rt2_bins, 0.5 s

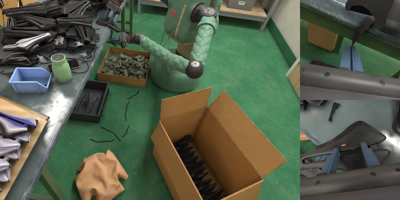R 718 -154 766, 62 3 -78, 8 -100 2, 50. L 754 -63 660, 81 -58 -11, -56 -82 12, 2. Camera 1424 1138 1506, -47 -49 -73, -78 61 9

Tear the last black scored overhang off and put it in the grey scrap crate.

0 128 128 128 128 128 128 140 126 147 123 146 150 153 255
